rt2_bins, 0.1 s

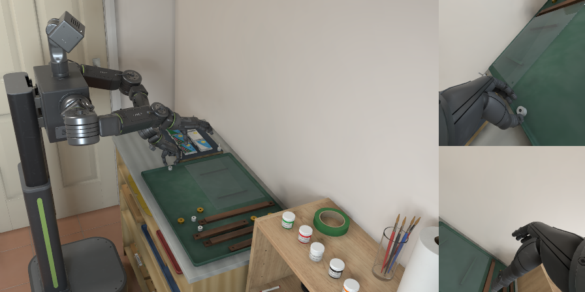R 462 -391 1156, 42 -4 -91, 90 -8 42, 81, tips 13 -10 103, 18 89 104, 3 90 105, -11 90 102, -24 88 86. L 452 -135 880, 0 0 -100, -99 17 0, 28, tips 13 -19 104, 20 -59 105, 6 -60 105, -9 -34 55, -18 -32 50. Base. Camera -142 -1697 2000, 40 75 -52, 90 -44 6

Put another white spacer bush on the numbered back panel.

0 128 128 128 128 128 128 0 128 128 128 128 128 128 128 128 128 128 128 128 128 128 128 128 128 124 128 128 128 166 128 128 128 128 128 128 128 128 128 128 128 128 128 128 128 128 128 128
